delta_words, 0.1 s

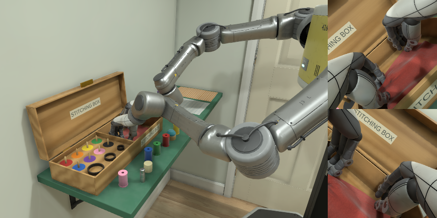R -142 470 921, -40 91 8, -89 -41 20, 5, tips 17 40 134, 24 61 136, 6 61 135, -11 61 132. L -135 474 790, -8 99 6, 80 10 -59, 12, tips 17 -40 133, 24 -70 134, 6 -66 135, -11 -64 131. Base. Camera 498, 1 39 92, 100 -3 0

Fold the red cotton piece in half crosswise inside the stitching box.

R right 0 close 1t500500500i500500500m500500500r500500500 L right 0 tipaway 0 close 1t499498500i500501500m500501500r500499500
